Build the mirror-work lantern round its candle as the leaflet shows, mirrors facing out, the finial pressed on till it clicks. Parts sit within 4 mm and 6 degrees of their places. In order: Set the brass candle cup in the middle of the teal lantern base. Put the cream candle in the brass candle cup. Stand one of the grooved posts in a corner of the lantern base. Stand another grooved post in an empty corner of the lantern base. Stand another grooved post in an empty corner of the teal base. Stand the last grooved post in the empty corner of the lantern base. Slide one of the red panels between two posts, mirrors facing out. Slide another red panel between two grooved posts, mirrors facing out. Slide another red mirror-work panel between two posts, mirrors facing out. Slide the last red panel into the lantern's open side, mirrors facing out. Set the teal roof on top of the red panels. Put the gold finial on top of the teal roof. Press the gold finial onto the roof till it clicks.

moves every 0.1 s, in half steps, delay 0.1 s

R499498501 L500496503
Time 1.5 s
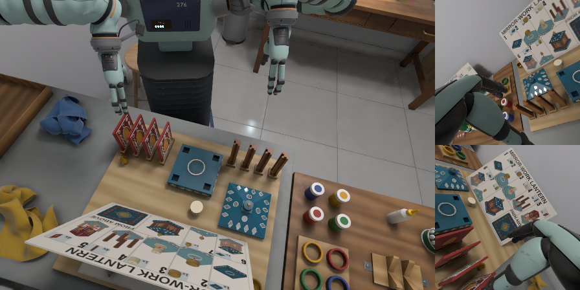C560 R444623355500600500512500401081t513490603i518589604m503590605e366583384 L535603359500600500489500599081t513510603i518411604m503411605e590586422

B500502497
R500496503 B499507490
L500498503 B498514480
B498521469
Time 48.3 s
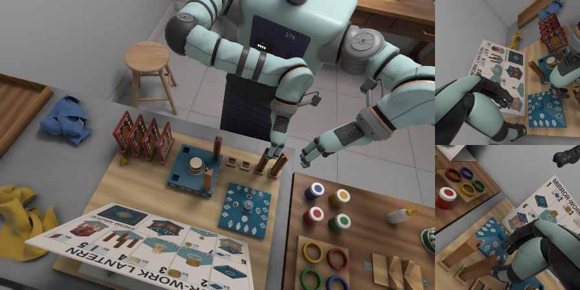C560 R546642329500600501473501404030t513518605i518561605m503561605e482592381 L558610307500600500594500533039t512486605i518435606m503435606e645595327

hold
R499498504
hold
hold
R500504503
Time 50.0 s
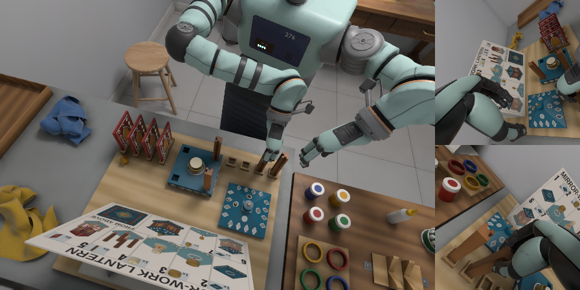C560 R545651330500600501473501404017t512524605i518554606m503555605e482598380 L557610307500600500594500533039t512486605i518435606m503435606e645595327

R500484503
R500472503
R499454504
R499438504500494500500
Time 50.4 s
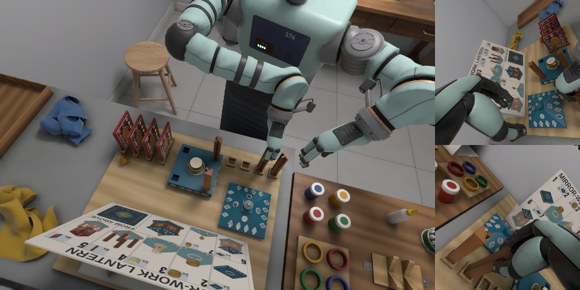C560 R545647330500600501473501404017t512524605i518554606m503555605e482594381 L557610307500600500594500533039t512486605i518435606m503435606e645595327

R500424503500482500500
R500412503500474500500
R493402504500466500500
R483400508500460500500e467486518
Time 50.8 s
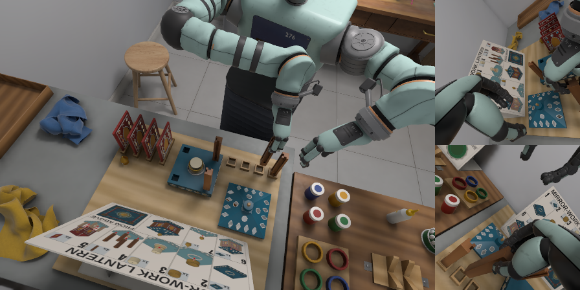C560 R545630330499600501488501401017t512525605i518554606m503555605e478587384 L557610307500600500594500533039t512486605i518435606m503435606e645595327

R462408512499458499500e449502525
R439422518499456499500e434514533
R418446521500456500500
R405470526501458501500
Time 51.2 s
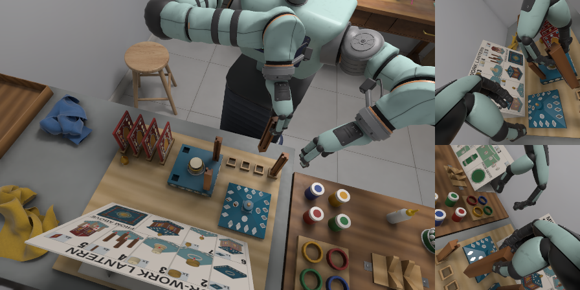C560 R535611332500600500521500402017t512525605i518554606m503555605e464588391 L557610307500600500594500533039t512486605i518435606m503435606e645595327

R399486528501462501500
R399490528500464500500t502504499
R399492528501464499500e447546549
R399496528503464500500e457542545
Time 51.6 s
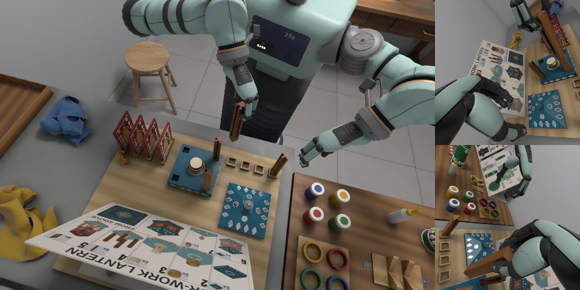C560 R513608338500600499549499413017t513525605i518554606m503555605e450598403 L557610307500600500594500533039t512486605i518435606m503435606e645595327

R399502528501462501500e464536543
R402512525501460501500e471536539
R413538523501456501500e480546531
R432564519503452500500e488558520
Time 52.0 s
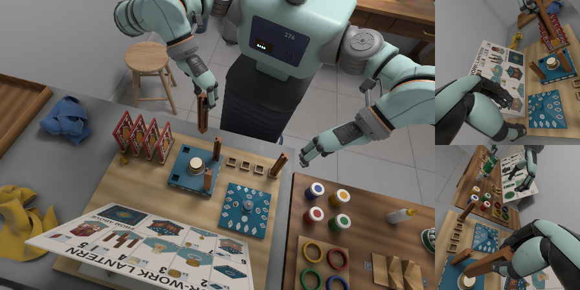C560 R491610343500600499573499432017t514525605i518554606m503555605e443607412 L557609307500600500594500533039t512486605i518435606m503435606e645595327

R457586514504456501500e500564508
R482598507503460503500
R496594504501466501500
R500582503501472501500t499504499
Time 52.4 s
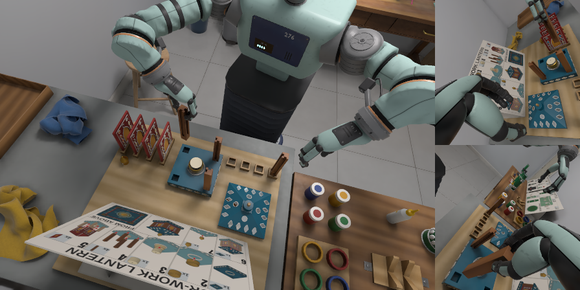C560 R483629345500600500591500459017t514525605i518554606m503555605e443621414 L557610307500600500594500533039t512486605i518435606m503435606e645595327

R500556503501480501500
R500532503500488500500
R500514503
hold
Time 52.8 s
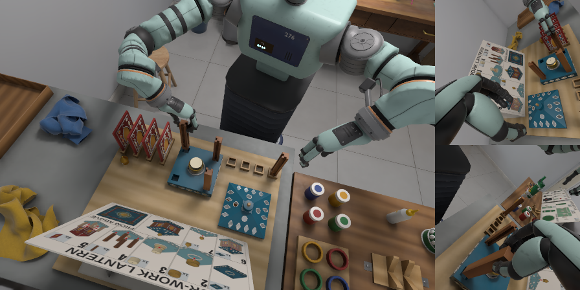C560 R483641345500600500596500472017t513525605i518554606m503555605e445626414 L557610307500600500594500533039t512486605i518435606m503435606e645595327

hold
hold
hold
R501502501
R501504501
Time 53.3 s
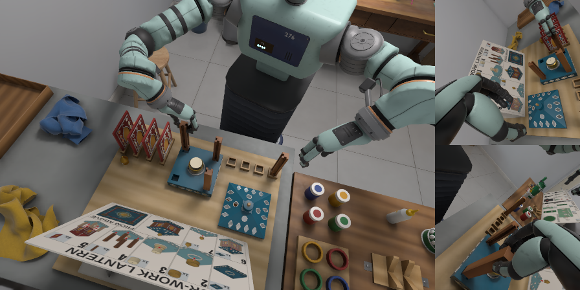C560 R483641345500600500596500472017t513525605i518554606m503555605e445626413 L557610307500600500594500533039t512486605i518435606m503435606e645595327

R500504500
R500506500
R501508501
R500510503
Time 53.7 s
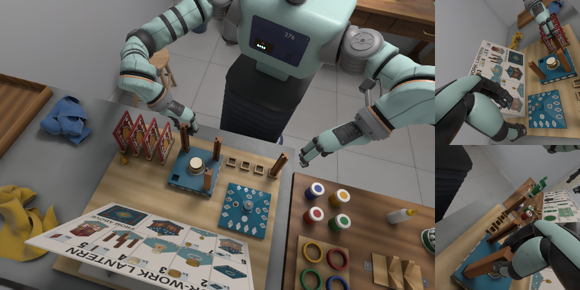C560 R483643344500600500596500472017t513525605i518554606m503555605e445627413 L557610307500600500594500533039t512486605i518435606m503435606e645595327

R500510503
R500510503
R500510503
R500510503
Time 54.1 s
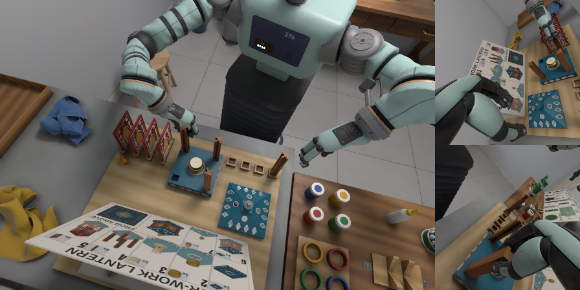C560 R483646344500600500596500472017t513525605i518554606m503555605e446629414 L557610307500600500594500533039t512486605i518435606m503435606e645595327

R501510504
R501510504
R500504503
hold
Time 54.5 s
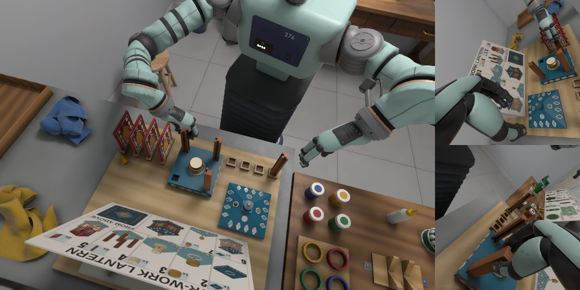C560 R483649345500600500596500472017t513525605i518554606m503555605e446631415 L557610307500600500594500533039t512486605i518435606m503435606e645595327

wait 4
R501500501
hold
R500498503
Rt502504499m500499500
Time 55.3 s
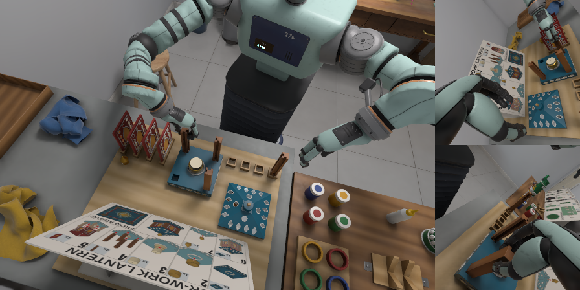C560 R483649344500600500596500472017t512525605i518554606m503555605e446631415 L557610307500600500594500533039t512486605i518435606m503435606e645595327

hold
Rt501502500i500498500
Rt499500500i500499500m500500499
Rt499499500i500501500m500501500
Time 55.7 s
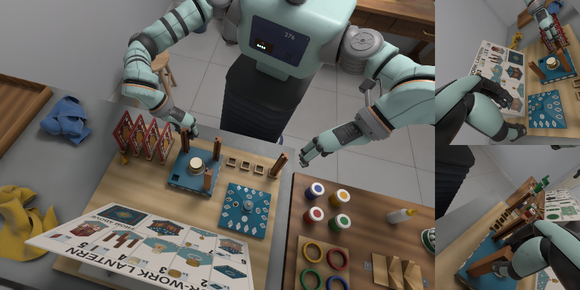C560 R483649344500600500596500472017t513524605i518554606m503555605e446631415 L557610307500600500594500533039t512486605i518435606m503435606e645595327

Rt499499500i500502500m500502500
Rt500498500i500503500m500503501
Rt500497500i500503500m500504500
Rt500496500i500504500
